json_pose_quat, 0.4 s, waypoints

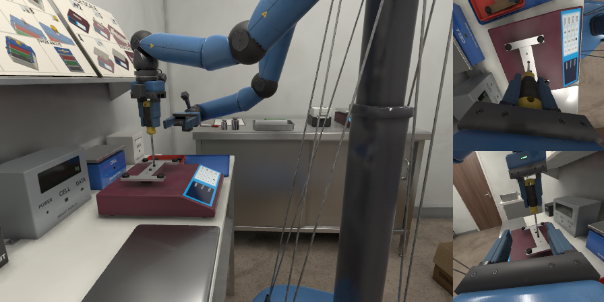R 472 -252 211, 41 91 -6, 91 -41 1, 70. L 548 -134 238, 0 0 -100, -79 61 0, 32. Base. Camera 463 740 363, -16 -96 -25, -99 17 -1
{"right": {"position": [0.472, -0.252, 0.211], "rotation": [0.372, -0.608, -0.397, -0.578], "gripper": 0.070}, "left": {"position": [0.548, -0.134, 0.238], "rotation": [0.001, -0.442, 0.897, -0.002], "gripper": 0.032}, "base": [0.000, 0.000, 0.000]}

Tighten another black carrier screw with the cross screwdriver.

{"right": {"position": [0.473, -0.252, 0.211], "rotation": [0.373, -0.608, -0.397, -0.577]}, "left": {"position": [0.549, -0.134, 0.236], "rotation": [-0.001, 0.029, 1.000, -0.001], "gripper": 0.000}}
